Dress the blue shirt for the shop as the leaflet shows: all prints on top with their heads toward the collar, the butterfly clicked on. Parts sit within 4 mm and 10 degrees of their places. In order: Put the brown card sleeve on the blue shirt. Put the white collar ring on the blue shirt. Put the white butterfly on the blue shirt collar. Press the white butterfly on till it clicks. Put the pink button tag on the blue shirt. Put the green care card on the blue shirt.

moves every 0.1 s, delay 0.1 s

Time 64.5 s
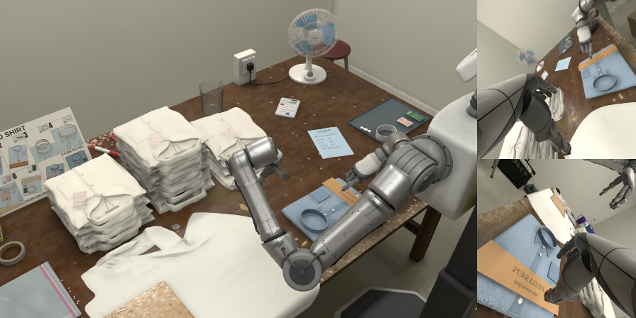C541 R615814572470593521417486446050t511506634i516597636m507547580r489544572e726800552 L527757523481597514451503413104t509510633i525388635m506387635r489387631e547760436

R496500513499504499500t500497500i500503500 L502499500
R491500527497508497500t499493500i500506500e487499525
R490500540495512496500t498490500i500509500e485497532
R494500552494515496500t499491500i500508500e483497527
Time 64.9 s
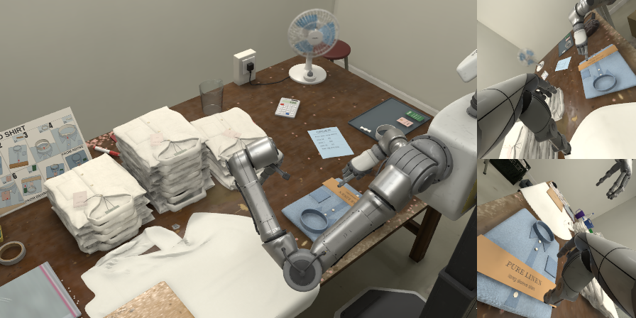C541 R613815580475595521413487453058t510501634i516602636m507547580r489544572e724800557 L528757523481597514451503413104t509510633i525388635m506387635r489387631e547760436

R501501559494517496500e484498521
R508502562493518496500e488497521
R514502563492518496500e492496521
R519502563492519497500
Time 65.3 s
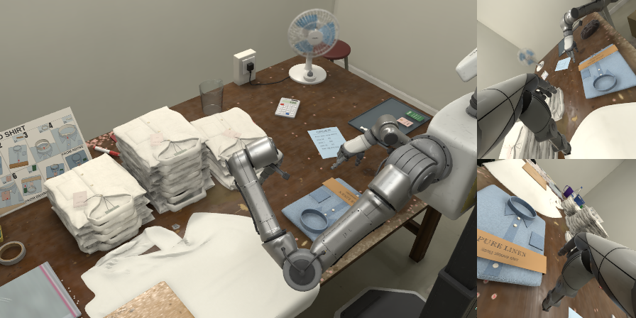C541 R614816605486598515403489478067t509493634i516607636m507547580r489544572e718798567 L528757523481597514451503413104t509510633i525388635m506387635r489387631e547760436

R523503562493519497500
R526504560492519498500
R528503559492519499500
R531503558492518499500e500494518
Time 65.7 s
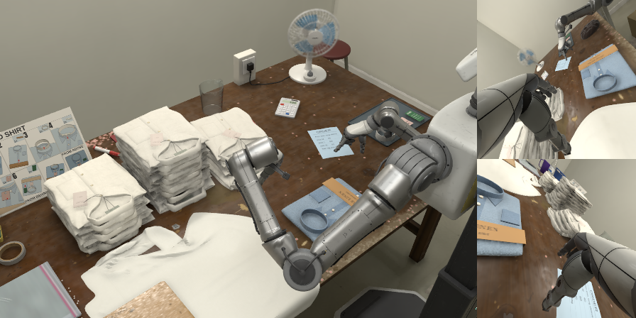C541 R622817628492599506400491503067t509494634i516607636m507547580r489544572e717796577 L528757523481597514451503413104t509510633i525388635m506387635r489387631e547760435

R534503557492518499500
R537504555492519500500
R540503554492519501500
R542504551492519501500
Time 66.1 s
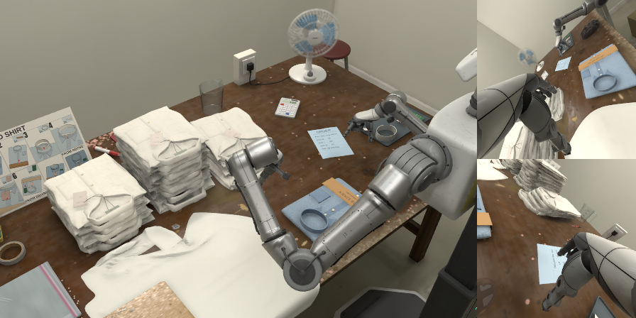C541 R638819655492599493406495534067t509494634i516607636m507547580r489544572e718793585 L528757523481597514451503413104t509510633i525388635m506387635r489387631e548760435

R544504548492518502500e506491516
R546503545493518502500e506491515
R546503539494517502500
R544502532494515503500
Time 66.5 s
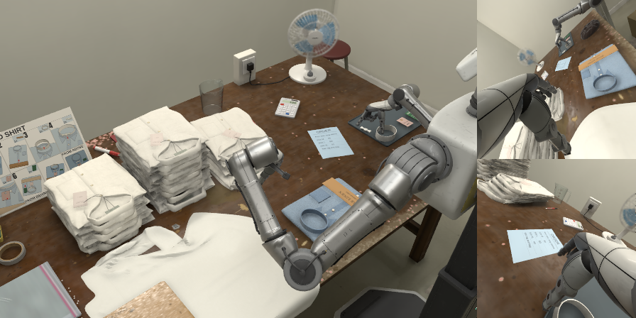C541 R656821675486598483419498559067t509494634i516607636m507547580r489544572e722789592 L528757523481597514451503413104t509510633i525388635m506387635r489387631e548760435

R541502525495513503500
R539501518496512502500
R533501511497510502500
R528500506498508502500
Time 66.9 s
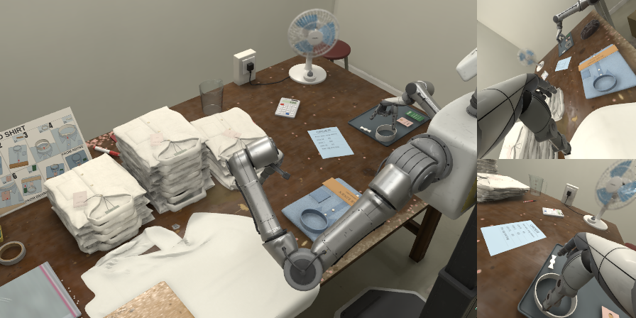C541 R673822685478595479432500573067t509494634i516607636m507547580r489544572e727786596 L528757524481597514451503413104t509510633i525388635m506387635r489387631e548760435

R522500503498506501500
R516500502498504501500
R508500500
R503499499500501500500
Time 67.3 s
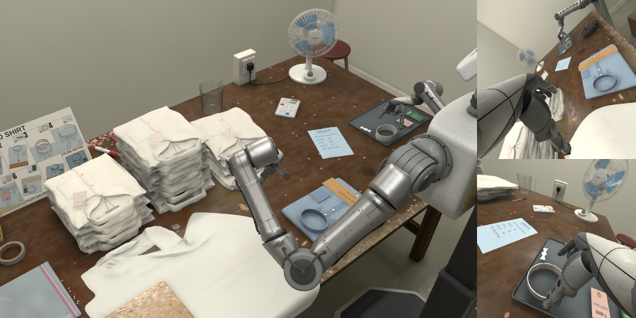C541 R681822686474594478438501578067t509494634i516607636m507547580r489544572e731785595 L528757523481597514451503413104t509510633i525388635m506387635r489387631e548760435

hold
L501499499
hold
hold
R497509497500502500500
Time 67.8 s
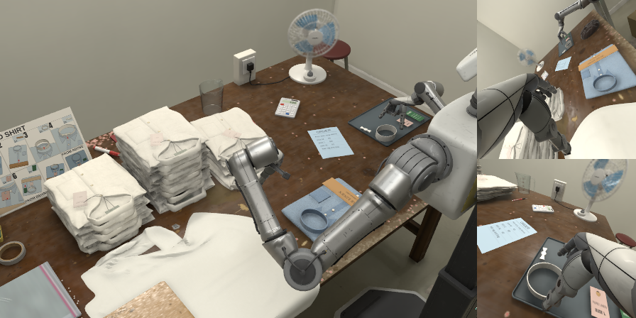C541 R681822686474594478438501579067t509494634i516607636m507547580r489544572e731786595 L528757524481597514451503413104t509510633i525388635m506387635r489387631e548760435

R494518495500504500500
R495520494500504500500
R497518496
R499516498500501500500e492504496
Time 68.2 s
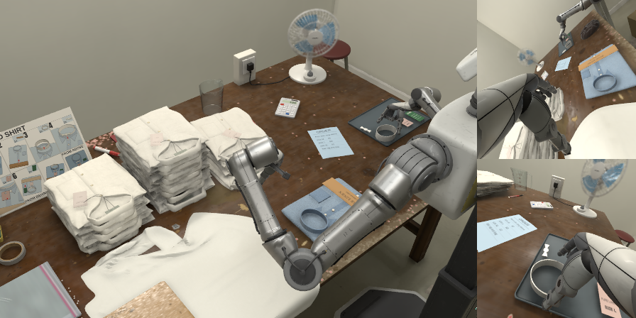C541 R679829685473594479442501581067t509494634i516607636m507547580r489544572e729788592 L528757524481597514451503413104t509510633i525388635m506387635r489387631e548760435

R500513499
R500508499
hold
hold
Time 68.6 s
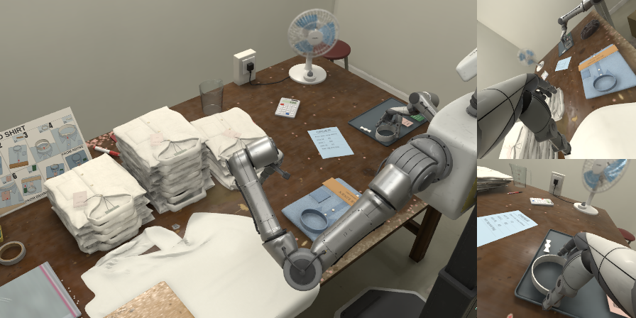C541 R679834684473594479442501582067t509494634i516607636m507547580r489544572e727789590 L528757524481597514451503413104t509510633i525388635m506387635r489387631e547760435

Ri500502499
Rt501503500i500499500
hold
Rt501503500i500502499
Rt501503499
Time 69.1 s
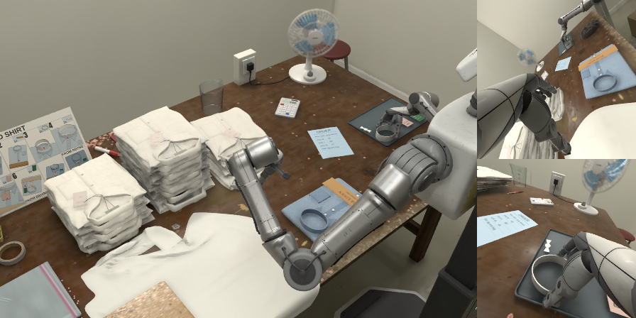C541 R679834684473594479442501582062t510496634i516602637m507547580r489544572e727789590 L528757524481597514451503413104t509510633i525388635m506387635r489387631e547760435

hold
Rt501503500i500509498
Rt501506500
Rt501506500
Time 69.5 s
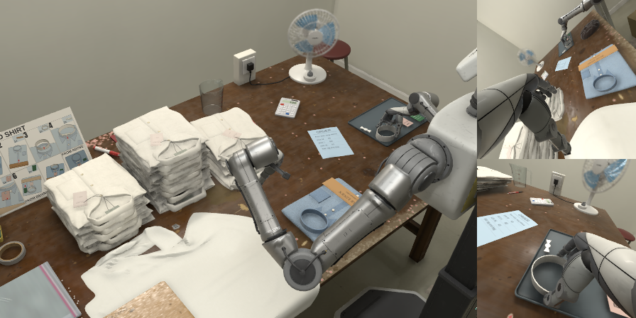C541 R679834684473594479442501582059t510500634i516603637m507547580r489544572e727789590 L528757524481597514451503413104t509510633i525388635m506387635r489387631e547760435

Rt501505500
Rt501505500
Rt501505500
Rt501505500
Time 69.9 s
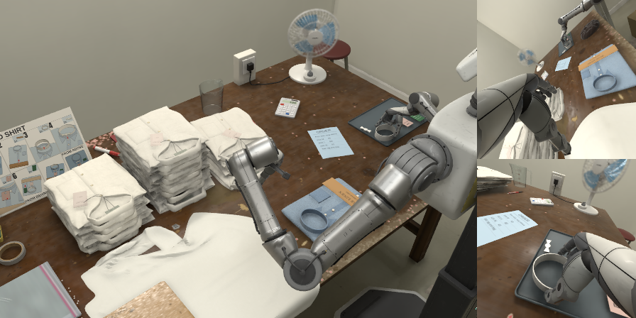C541 R679834684473594479442501582055t511507634i516609635m507547580r489544572e727789590 L528757524481597514451503413104t509510633i525388635m506387635r489387631e547760435

Rt501505500
Rt500502500i500498500
Rt500504500i500494501m500500498r500500497
R501498500t500504500m500500496
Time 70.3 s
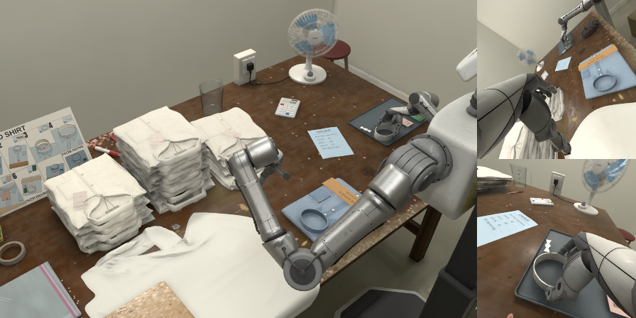C541 R679834684473594479442501582052t512510634i516608636m507547580r489544571e727789590 L528757524481597514451503413104t509510633i525388635m506387635r489387631e547760435

R501494500t500507500i500498500r500500497
R501488499t501507500m500500497r500500497
R501484499m500500497r500500497
R501482500
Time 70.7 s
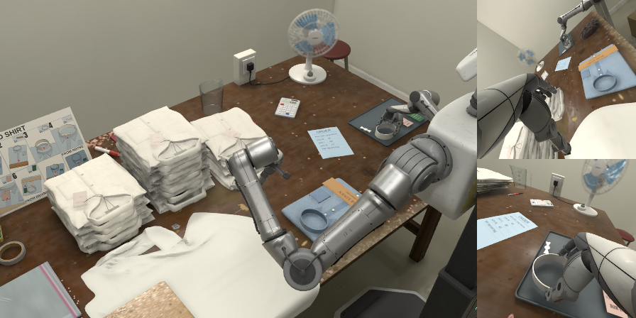C541 R679831684473594479442501582052t512508634i517605636m507547575r489544567e728789590 L528757524481597514451503413104t509510633i525388635m506387635r489387631e547760435

R501482500m500501497r500501498
R501485500
R501491499
hold
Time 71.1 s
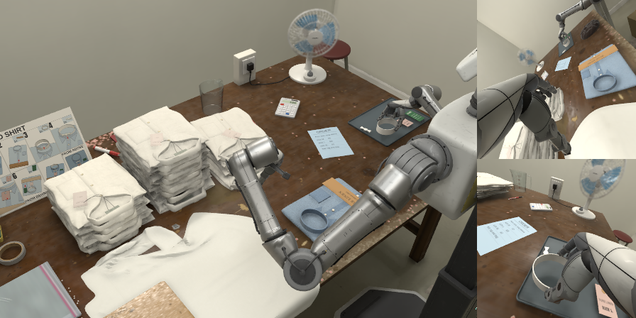C541 R679824684473594480442501582052t512508634i517605636m507548572r489545565e729788591 L528757524481597514451503413104t509510633i525388635m506387635r489387631e547760435

hold
hold
R491490499500497500500
R480480497501494500500
R470472493501491500500
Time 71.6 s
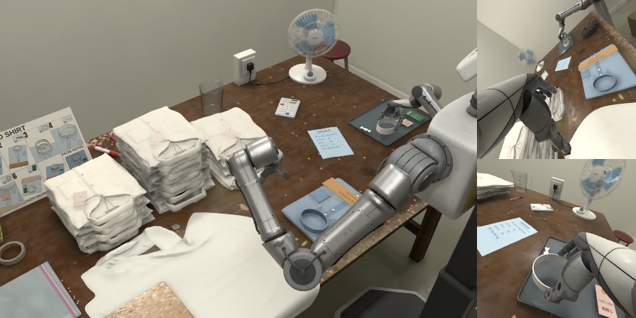C541 R678823684473594479441501581052t512508634i517605636m507548572r489545564e729788592 L528757524481597514451503413104t509510633i525388635m506387635r489387631e547760435

R463468488501489500500
R457466481501487499500
R454468474500486499500e479497509
R453471468500486500500
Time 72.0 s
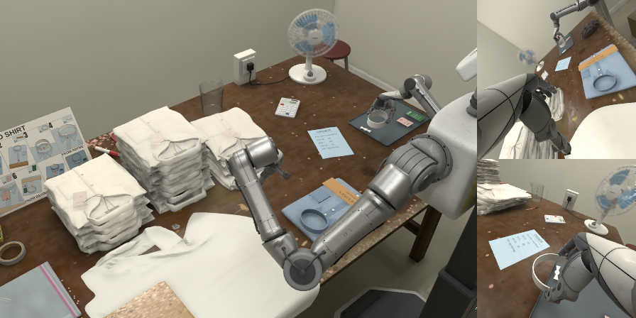C541 R662810679478595477429500570052t512508634i517605636m507548572r489545564e724786597 L528757524481597514451503413104t509510633i525388635m506387635r489387631e547760435

R453475464501486500500
R454479461501485500500
R455481459500485500500i499501500r500500499
R456484457500486500500
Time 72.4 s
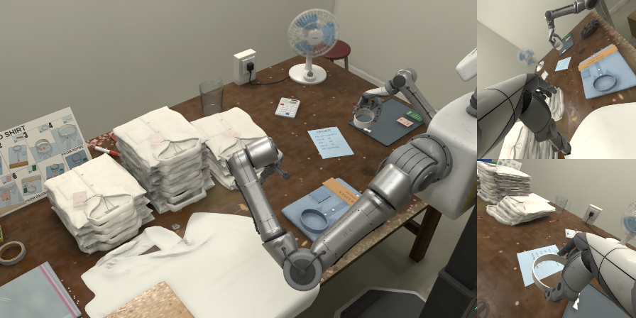C541 R642799664484595475416500554052t512508634i517605636m507548572r489545564e716786598 L528757523481597514451503413104t509510633i525388635m506387635r489387631e548760435

R457486454500486500500e473502497
R458489452501485500500e472503495
R459491451501485500500i500497501e474502494
R460493450501486500500e474501494
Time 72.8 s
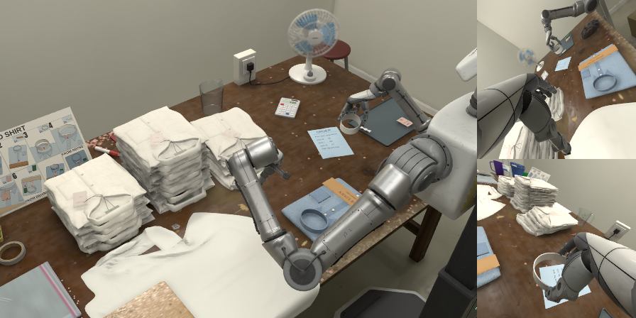C541 R623793645490596473406500535051t512510634i516608636m507548572r489545564e706787597 L528757523481597514451503413104t509510633i525388635m506387635r489387631e548760435

R462495449500486500500e474501492
R463498449500486500500e479499496
R464499448501486501500e486496502
R466501447501486501500e488495504
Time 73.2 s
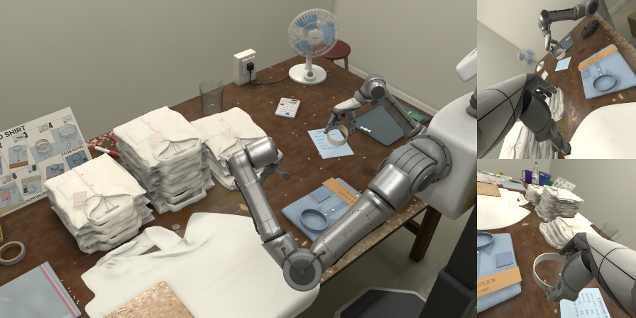C541 R606792623497596474401501515051t512510634i516607636m507548572r489545564e696787594 L528757523481597514451503413104t509510633i525388635m506387635r489387631e547760435

R468503446501485501500e487494506
R470506445500485501500e485494505
R471508444500486501500e484494505
R473511444501486501500e484491508
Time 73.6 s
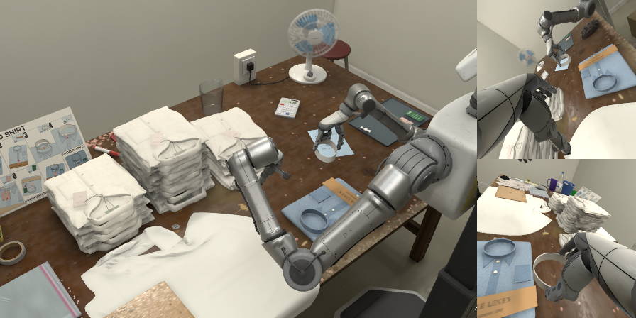C541 R593793603502597476400501496051t512510634i516607636m507548572r489545564e690785596 L528757523481597514451503413104t509510633i525388635m506387635r489387631e548760435

R475514443501486501500e482491506
R478516444500487501500e482490506
R482518445500487502500e482487509
R487521450500487502500e484486510
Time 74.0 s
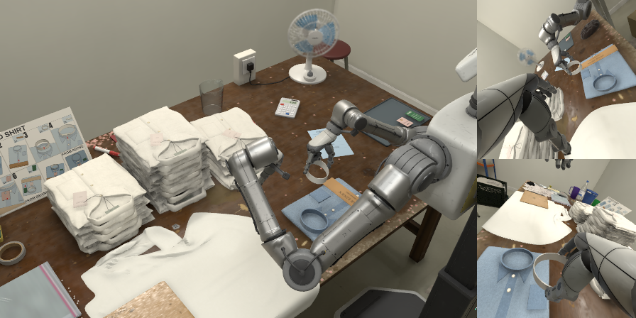C541 R580799576507597479404501472051t512510634i516607636m507548572r489545564e682781599 L528757523481597514451503413104t509510633i525388635m506387635r489387631e547760435

R492523455500489501500e485491504
R496523461500491501500e488499495
R499521467500492501500
R502519474500493501500
